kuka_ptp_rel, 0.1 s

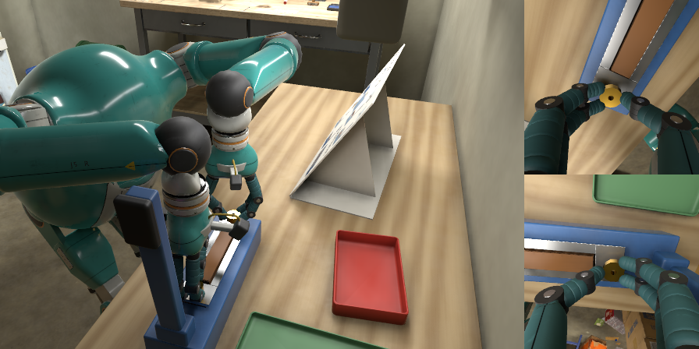R joints 140 79 -97 97 111 -89 110, 535 -261 94, 0 0 -100, 42 -91 0, 16, tips 0 -17 145, 12 16 146, -12 16 146. L joints 138 29 -78 78 -73 94 -61, 482 -90 92, 0 1 -100, -78 -63 -1, 16, tips 0 18 144, 12 -16 146, -12 -15 145. Torso joints 325. Base. Camera 859 -596 588, -44 71 -55, 84 54 2

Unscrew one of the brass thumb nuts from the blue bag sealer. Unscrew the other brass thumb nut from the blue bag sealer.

R: PTP_REL {A1 -0.39, A2 0.08, A3 0.56, A4 0.00, A5 -0.14, A6 -0.24, A7 -12.11}
R: GRIP(1.3)
R: SET_index({index_x 0.0, index_y -1.0, index_z -0.6})
L: PTP_REL {A1 0.61, A2 0.13, A3 -0.87, A4 0.05, A5 0.70, A6 -0.73, A7 11.86}
L: GRIP(1.7)
